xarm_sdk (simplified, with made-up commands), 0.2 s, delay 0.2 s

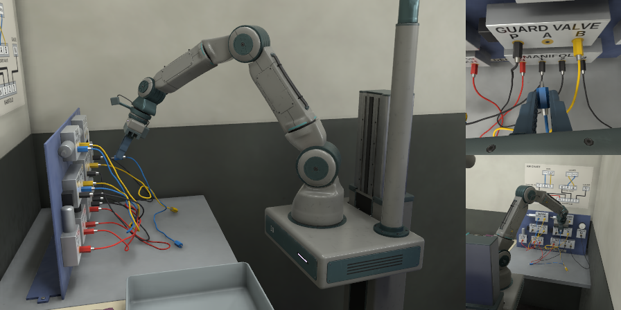R 572 -340 245, 50 -2 -87, -4 -100 0, 14. Base. Camera 648 1034 555, -30 -92 -23, -95 31 -1
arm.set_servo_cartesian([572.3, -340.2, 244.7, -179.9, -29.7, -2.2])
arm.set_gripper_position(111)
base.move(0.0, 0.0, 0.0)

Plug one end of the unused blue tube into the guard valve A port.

arm.set_servo_cartesian([614.6, -349.6, 211.0, -179.8, -29.6, -5.1])
arm.set_gripper_position(3)
base.move(-0.1, 0.0, 0.0)
